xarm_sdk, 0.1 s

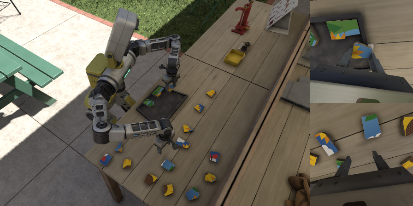R 454 -303 70, 0 1 -100, -35 -94 -1, 64. L 350 136 68, 0 0 -100, 54 84 0, 51. Base. Camera 617 -871 1173, -22 59 -78, 94 35 0
right.set_servo_cartesian([454.3, -302.5, 70.5, -179.6, 0.3, -20.2])
right.set_gripper_position(497)
left.set_servo_cartesian([350.3, 135.8, 68.1, 180.0, 0.0, 147.3])
left.set_gripper_position(397)
base.move(0.0, 0.0, 0.0)

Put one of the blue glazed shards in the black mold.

right.set_servo_cartesian([482.7, -361.9, 69.4, -180.1, 0.0, -35.2])
left.set_servo_cartesian([335.9, 126.6, 62.6, 180.1, -0.2, 168.0])
left.set_gripper_position(332)
base.move(-0.2, 0.0, 0.0)
